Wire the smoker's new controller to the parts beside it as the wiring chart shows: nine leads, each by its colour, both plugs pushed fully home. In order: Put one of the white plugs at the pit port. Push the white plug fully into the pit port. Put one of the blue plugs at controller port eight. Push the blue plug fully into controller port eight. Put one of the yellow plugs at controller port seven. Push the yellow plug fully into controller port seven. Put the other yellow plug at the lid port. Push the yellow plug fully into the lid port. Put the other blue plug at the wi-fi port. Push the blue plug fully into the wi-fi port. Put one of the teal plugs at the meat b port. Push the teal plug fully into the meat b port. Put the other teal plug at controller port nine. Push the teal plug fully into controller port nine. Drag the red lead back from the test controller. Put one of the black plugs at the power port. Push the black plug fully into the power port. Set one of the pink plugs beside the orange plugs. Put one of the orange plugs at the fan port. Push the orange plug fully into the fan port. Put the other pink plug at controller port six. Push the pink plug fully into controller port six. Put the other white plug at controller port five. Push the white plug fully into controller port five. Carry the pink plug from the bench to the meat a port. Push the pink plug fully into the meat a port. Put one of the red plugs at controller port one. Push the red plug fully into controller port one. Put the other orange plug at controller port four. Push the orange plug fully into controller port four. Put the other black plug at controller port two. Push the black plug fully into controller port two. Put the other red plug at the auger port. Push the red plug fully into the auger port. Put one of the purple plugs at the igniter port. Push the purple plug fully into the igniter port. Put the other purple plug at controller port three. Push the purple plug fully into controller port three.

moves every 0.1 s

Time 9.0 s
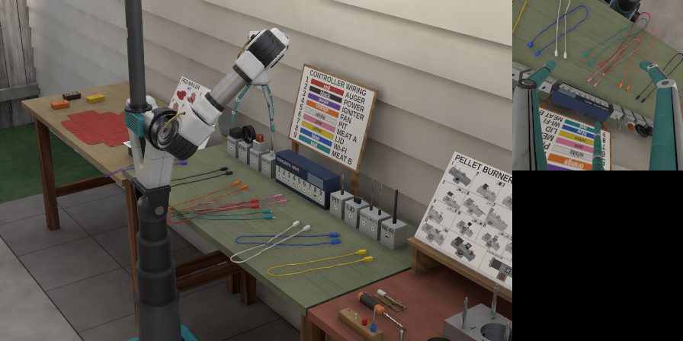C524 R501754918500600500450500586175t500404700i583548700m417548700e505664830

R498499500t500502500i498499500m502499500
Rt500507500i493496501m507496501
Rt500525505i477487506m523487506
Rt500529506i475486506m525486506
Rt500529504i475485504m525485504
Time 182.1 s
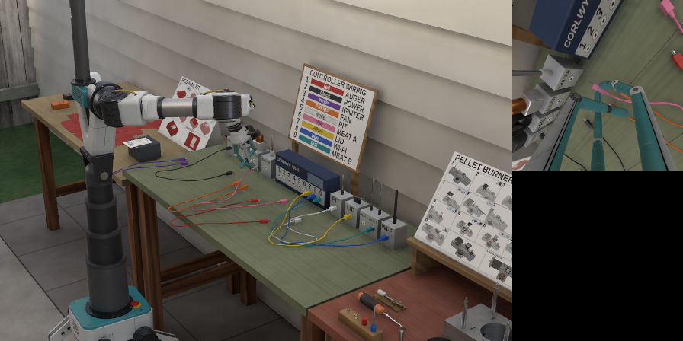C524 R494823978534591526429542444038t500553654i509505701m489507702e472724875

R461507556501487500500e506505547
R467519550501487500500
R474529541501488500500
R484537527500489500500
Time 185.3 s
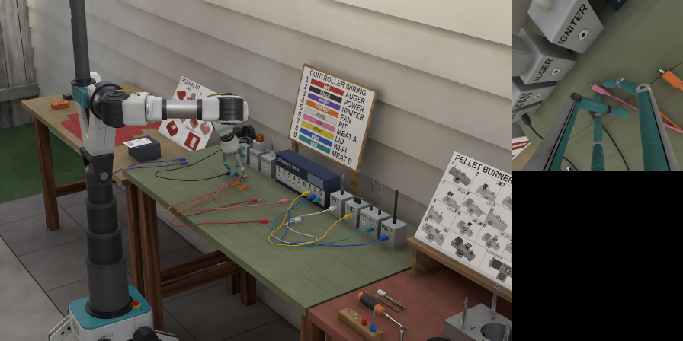C524 R484839996528591532441542431049t500553654i517510700m483511700e474734894

Rm497504499
Rm499504500
Rm502503501
Rm504501502
Rm506500502
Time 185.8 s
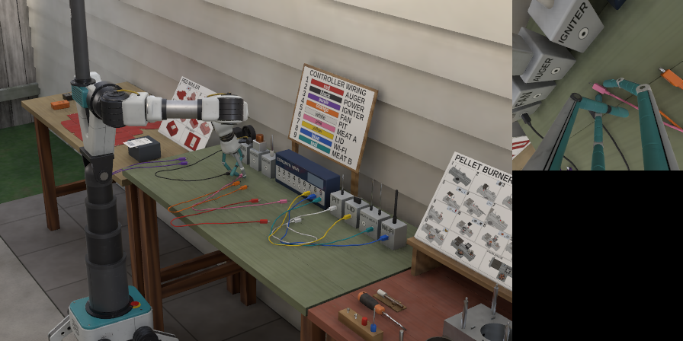C524 R483839996527591532441542431049t500553654i517510700m484512700e474734894

Rm506499502
Rm505499501
Rm502500500
Rm498502499
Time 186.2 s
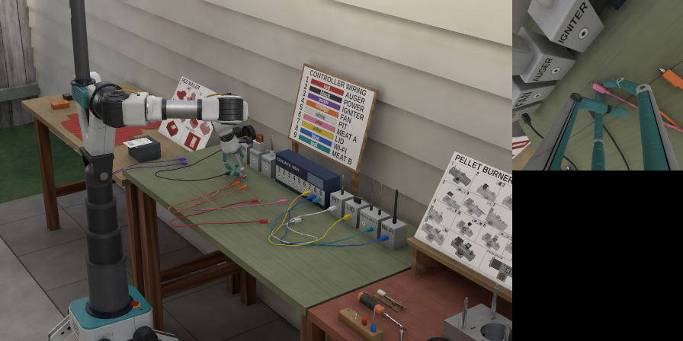C524 R483839996527591532441542431045t500553654i517510700m489509701e474734894

Rm495503499
Rm495502499
R498497500m494502499
R497490499i501500500m494502500
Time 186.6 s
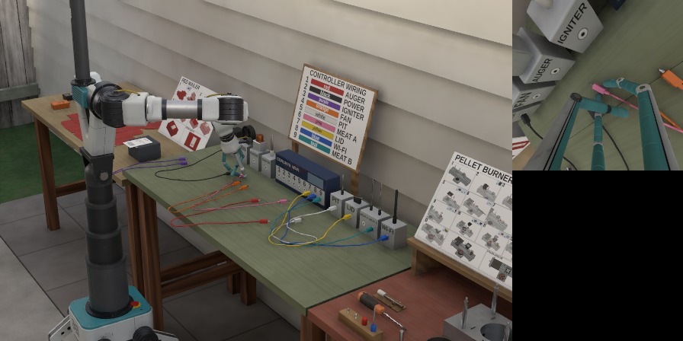C524 R483839996528591532441542431049t500553654i517510700m483511699e474734894

R496481497500501500500
R494468493500503500500m500499501e500482489
R492460487500504500500m502498501e500476482
R491457474500505500500m502498500
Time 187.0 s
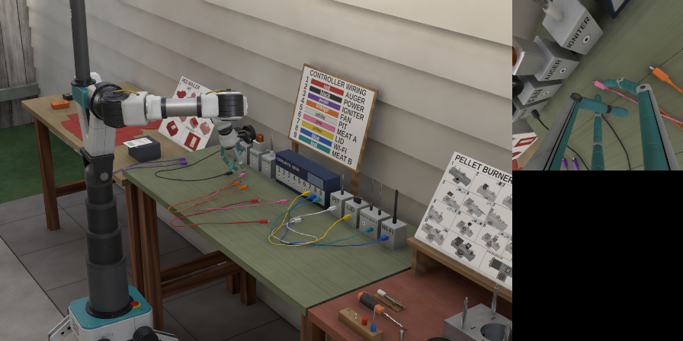C524 R482830993529591531439542433050t500553654i517510700m482511700e474730891

R490461460500505500500
R490474446500506500500
R490487438500505500500
R491499435499505500500e489499441
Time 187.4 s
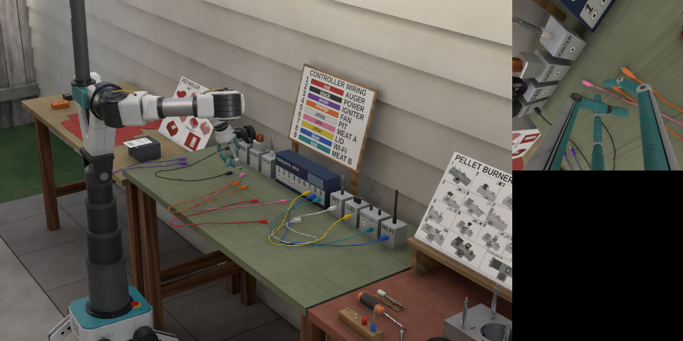C524 R480823977530590530436543437049t500553654i517510700m483510700e473724876

R492507438499505500500e487502442
R495515451499506500500e490506459
R500522467499505500500e493510474
R503523484499504500500
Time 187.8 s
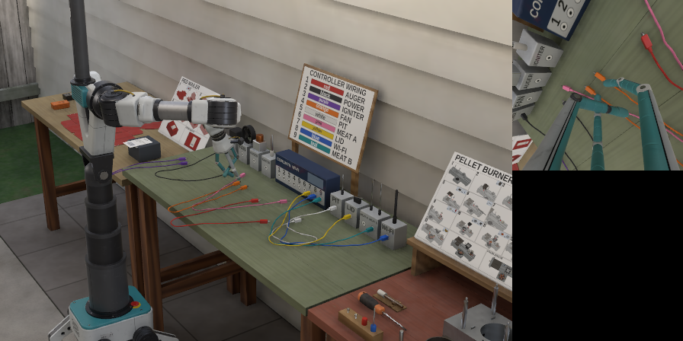C524 R479827962532590528432543440049t500553654i517510700m483510700e469725862

R505520496
R503512501500501500500
hold
hold
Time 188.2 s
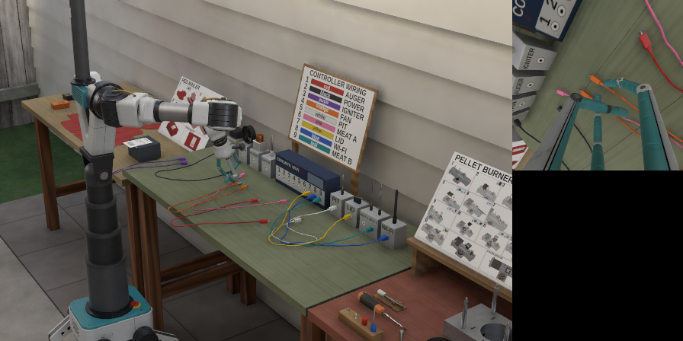C524 R480832961532591528431542441049t500553654i517510700m483510700e470728862

hold
hold
hold
R499499500
hold
hold
Ri498499500m502499500
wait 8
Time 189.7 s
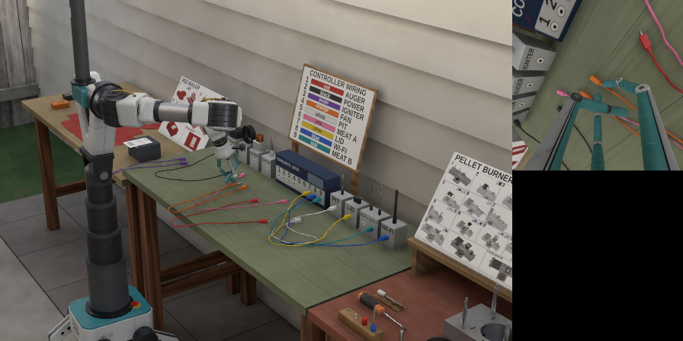C524 R481832961532591528431542441047t500553654i516509700m484509700e470728862

R505502506
R511506511
R514513514500499500500
R513519512
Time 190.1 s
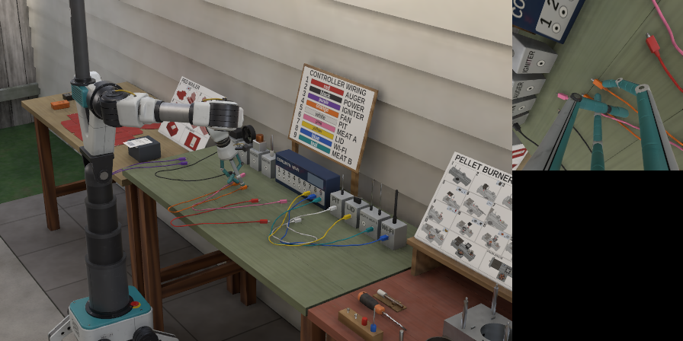C524 R484834964532591528432542441047t500553654i516509700m484509700e470729864

R507519508
R503515504
R500508502
hold
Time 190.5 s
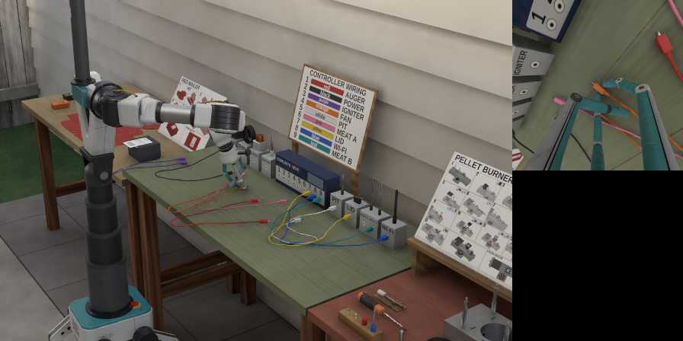C524 R485839965532591528432542440047t500553654i516509700m484509700e471732867

hold
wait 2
Ri494497501m506496501
hold
Ri493496500m507496500
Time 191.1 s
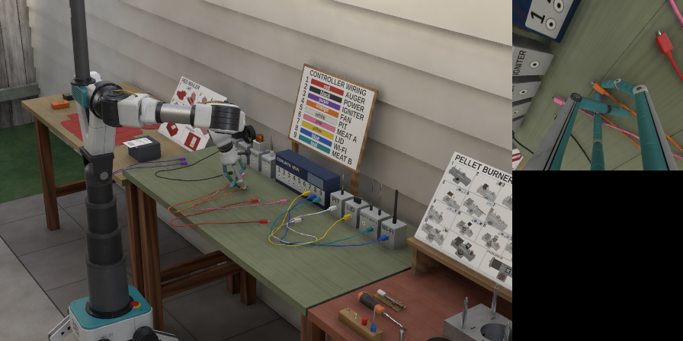C524 R485840965532591528432542440041t500553654i512507701m488507701e471732867

Ri492495498m508496498
Ri489494497m510495497
Ri488495496m512496497
Ri486497496m514498496
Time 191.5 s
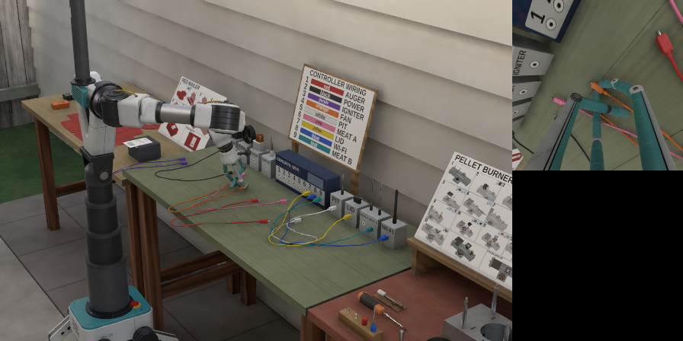C524 R485840965532591528432542440037t500553654i510502701m489503701e471732867

Ri484500495m516500495
Ri483501495m517501495
Ri483501495m517501495
hold
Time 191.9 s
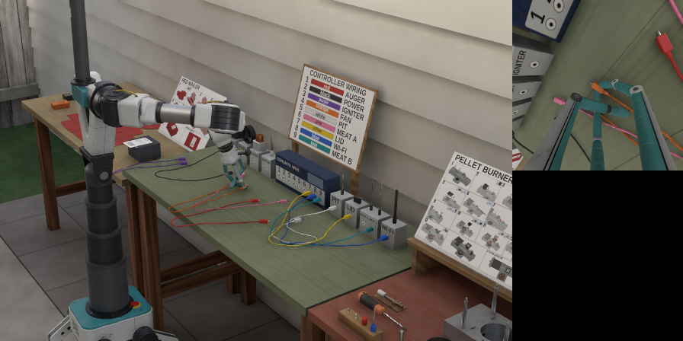C524 R485840965532591528432542440037t500553654i510504701m490505701e471732867

hold
R497491499e499494497
R496481499e498490494
R493468500500501500500e498483491
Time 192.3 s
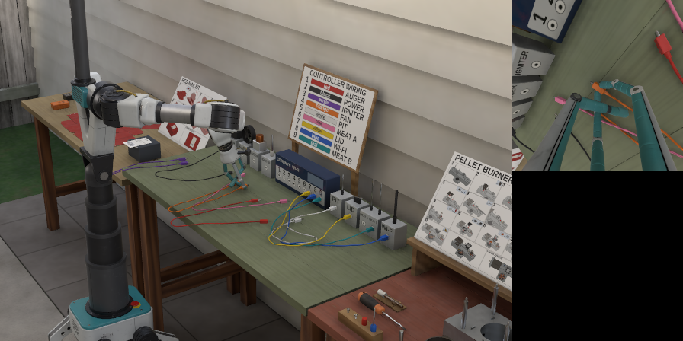C524 R485838965532591528432542440038t500553654i510505701m490506701e471731867

R490459504500502500500e497480495
R487456518500503500500
R485460534
R484472550499503500500
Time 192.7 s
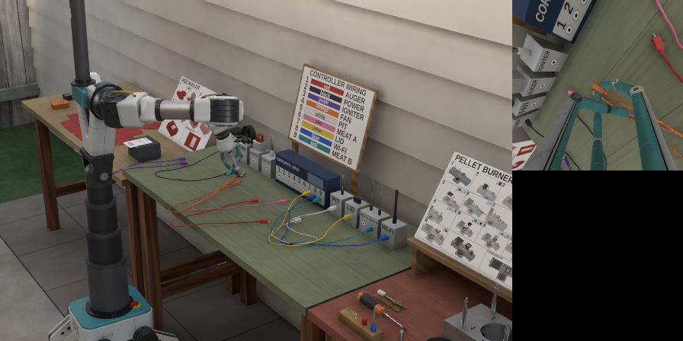C524 R482825969533590528431543442038t500553654i510505701m490506701e471725869

R485484561499503500500e509495561
R485493566500503500500e507500569
R485498568500503500500e503501570
R485500568500503500500
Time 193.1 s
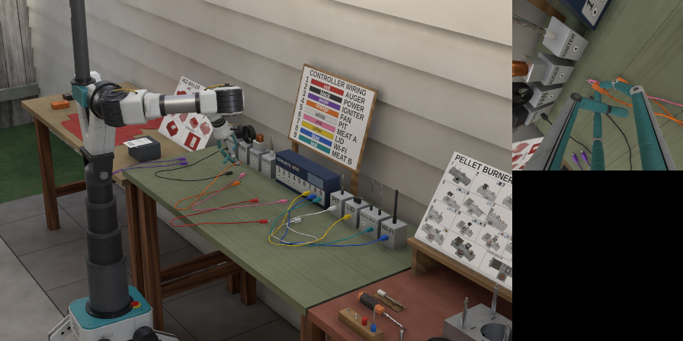C524 R478822988533591526428542444038t500553654i510505701m490506701e473723889

R485501568501503500500
R485501568501503500500
R485502567501503500500
R486506565500503499500e485512564
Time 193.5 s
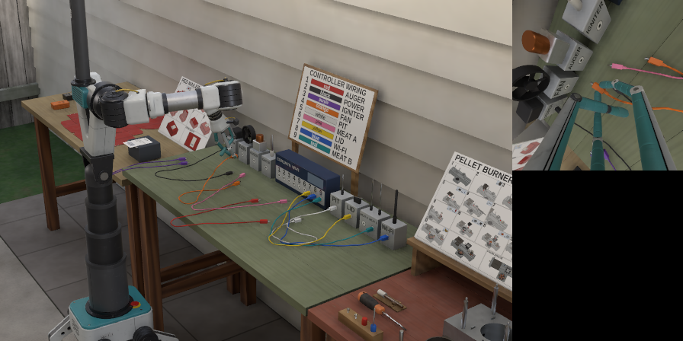C524 R474823999533591524426541446038t500553654i510505701m490506701e472726911

R489511562501503499500e483514559
R496518549
R503523535501502500500
R509520521
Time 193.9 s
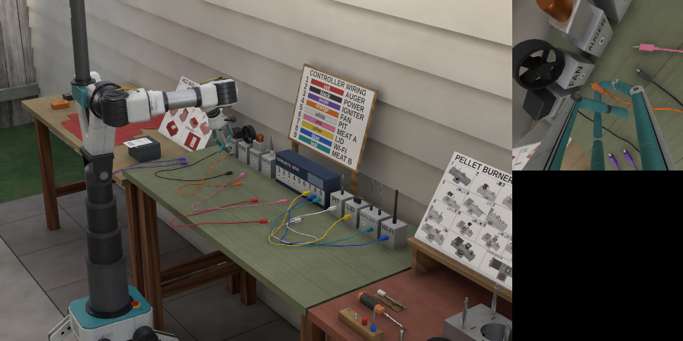C524 R472827999535591523425542449038t500553654i510505701m490506701e467731927

R511513513
R509506507
hold
hold
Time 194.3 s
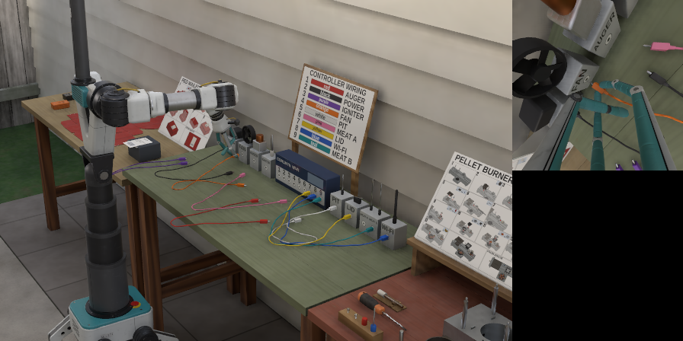C524 R475831999534591524425542449038t500553654i510505701m490506701e466734930

R499499501500500499500
hold
hold
hold
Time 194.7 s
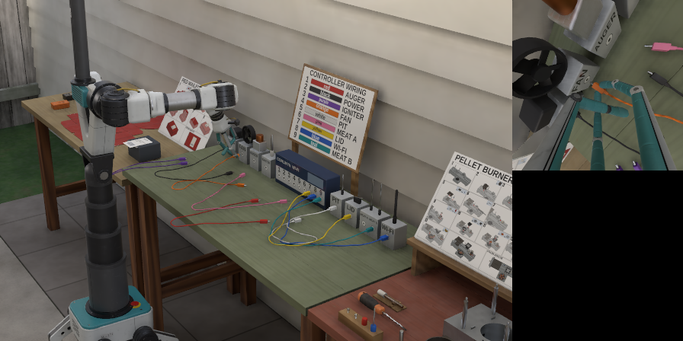C524 R476831999535591524425542449038t500553654i510505701m490506701e465734930

R500498502500503500500
R502498504500505500500
R502498504500505500500
R503499504
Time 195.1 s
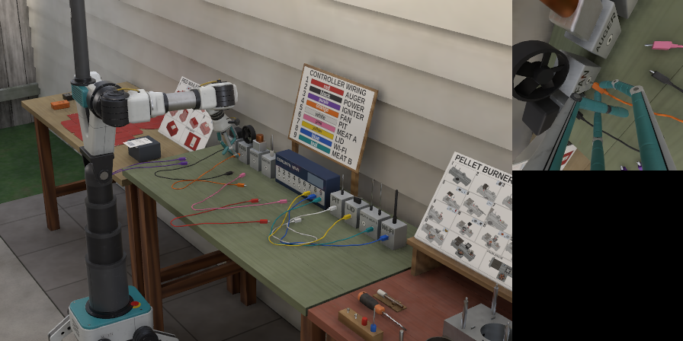C524 R476831999536591522423542452038t500553654i510505701m490506701e465734931

R502499503500502500500
R503499503
R504498504
R505498504
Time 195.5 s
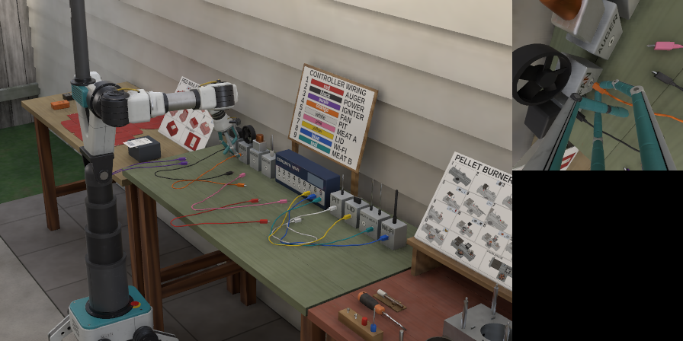C524 R478831999536591522422542453038t500553654i510506701m490507701e464734932

R506497505
R507497505
R507497506
R506497505
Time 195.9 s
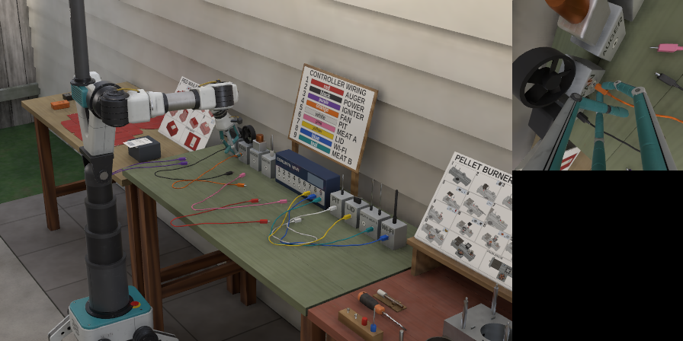C524 R479830999535591522422542453042t500553654i510510702m490511701e464735933

R505498504
hold
R501500501
R499501499
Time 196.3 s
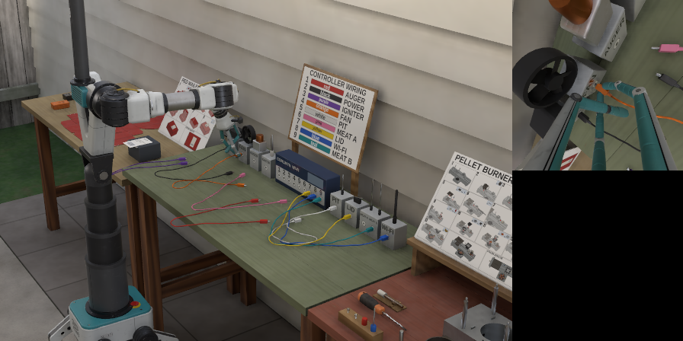C524 R479830999535591522422541453043t500553654i510511702m490512702e464735933

hold
hold
R499500500
hold
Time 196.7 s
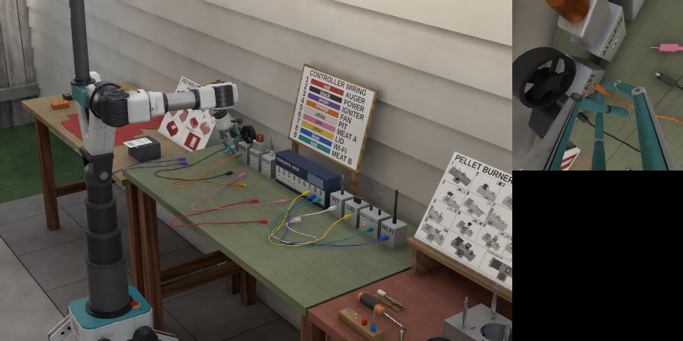C524 R479830999536591522422542453042t500553654i510510702m490511701e464735933

hold
hold
Ri507504500m493504500
Ri506504500m494504500
R500499501
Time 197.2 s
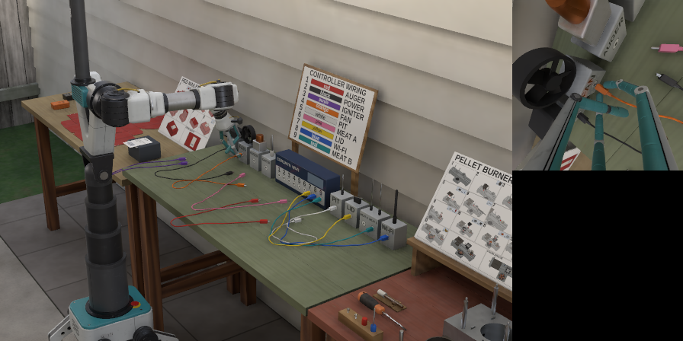C524 R480831999536591522422542453049t500553654i515513702m485513701e464735933

Ri504501500m496501500
Ri501498499m498498499
Rm499497499
Ri500498499m500497499
Ri500499499m500498499
hold
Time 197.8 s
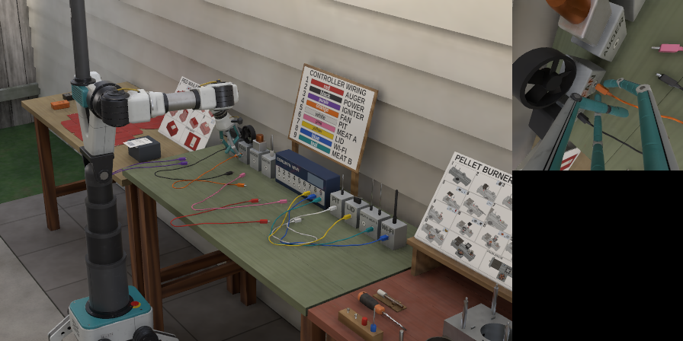C524 R479831999536591522422542453049t500553654i517511700m483510700e464735933

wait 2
R493500496500498500500
R487501492500497500500
R484503489500496500500
R486504490500496500500
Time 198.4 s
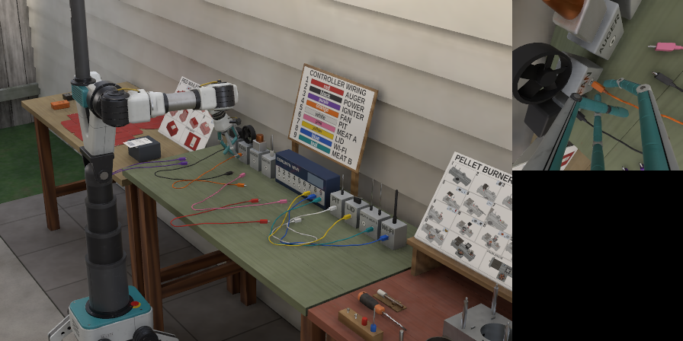C524 R477831999535591523423542451049t500553654i517511700m483510700e465734931

R491503493
hold
R496500499
hold
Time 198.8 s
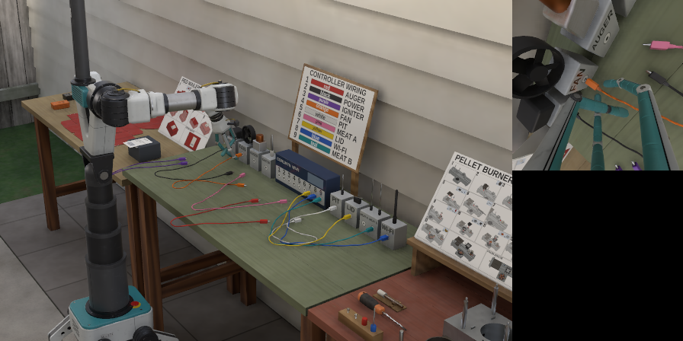C524 R475832999535591524425542450049t500553654i517511700m483510700e466734929

hold
hold
Ri489493500m511493500
Ri486491498m514492498
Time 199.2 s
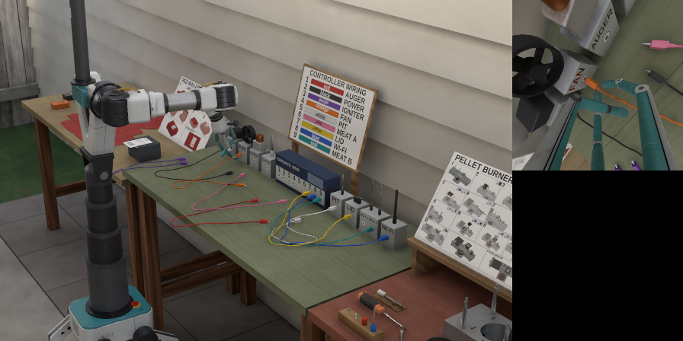C524 R475832999535591524424542450040t500553654i511507700m489507700e466735930

R499499500500499499500m512493498
Ri493496498m507496498
Ri490494496m510495497
R500499501500500500500i485493494m515493495
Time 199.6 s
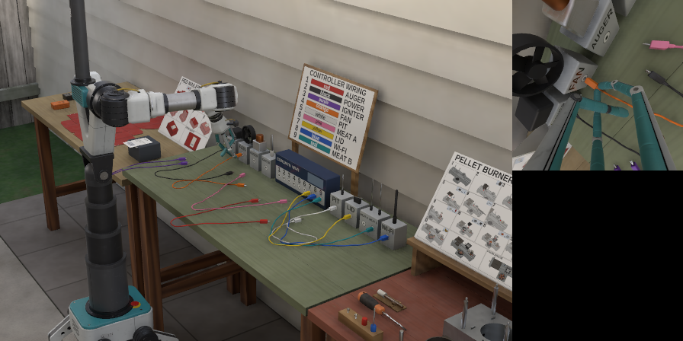C524 R474832999535591524425542449033t500553654i508503699m493503699e466734929

Ri482491492m518492493
Ri478491490m521492491
Ri476491489m523492490
Ri475493489m524493489
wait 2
R502498503
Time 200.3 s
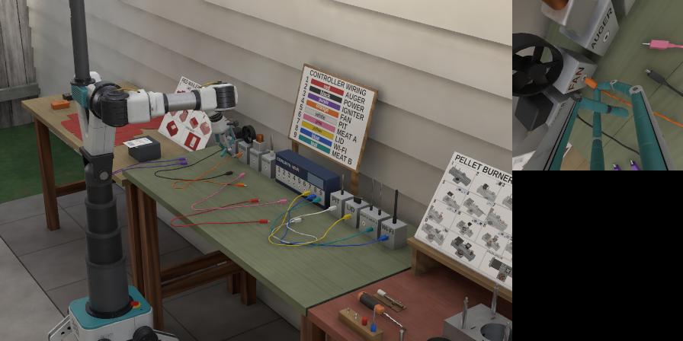C524 R474832999534591524425542449031t500553654i507502699m494502699e466735929

R504497504
R507496506
R509496506
R510496507i497498499m503498499
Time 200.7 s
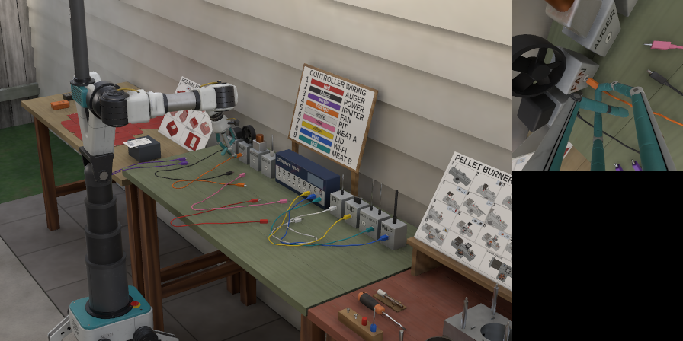C524 R475832999534591523425541449032t500553654i505505699m495505699e465735930

R511496507i495495498m505496498
R510498507i494490497m506491497
Ri492482495m508483494
R507500504i490475493m510476492
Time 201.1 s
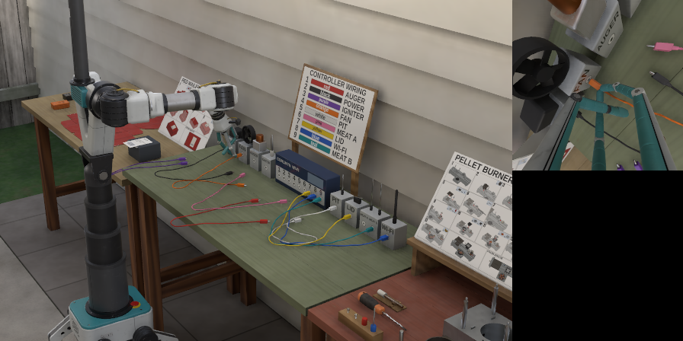C524 R476831999534591523425541448036t500553654i505509699m495508699e465735931

R506500503i489472491m513472490
R503501501
R499502499
R500502499
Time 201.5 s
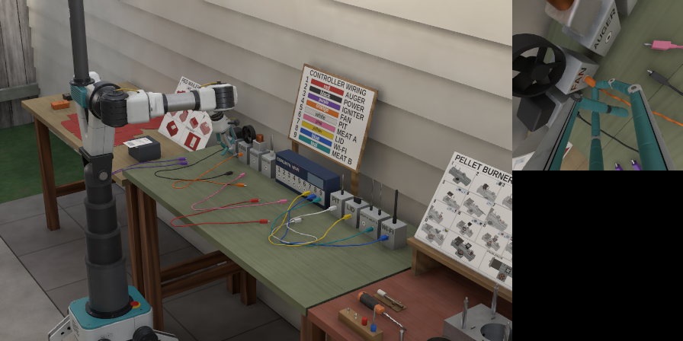C524 R475832999534591523425541449032t500553654i507496698m496495697e465735930

hold
hold
hold
hold
Ri515509502m485509502
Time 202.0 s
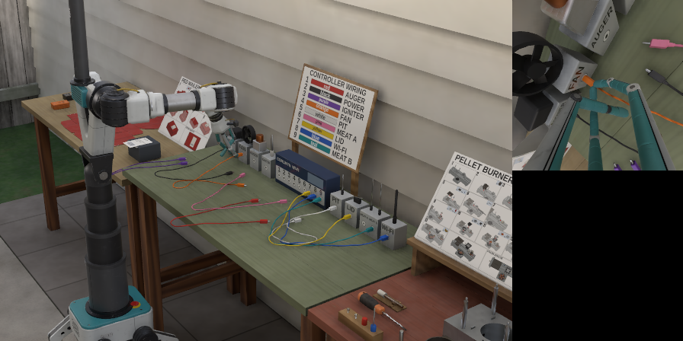C524 R474832999534591523425541449035t500553654i507493697m495493697e465735930

hold
Rm485508502
Ri510507501m488508502
Ri499505501m499506501
